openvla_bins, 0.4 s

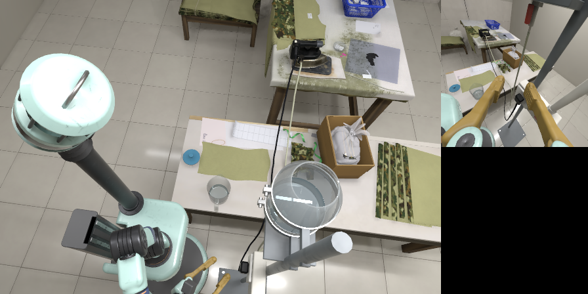R -8 326 738, 66 -38 65, 66 70 -26, 38. Camera 1486, 1 -46 -89

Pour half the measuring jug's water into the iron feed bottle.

163 70 161 118 119 94 97
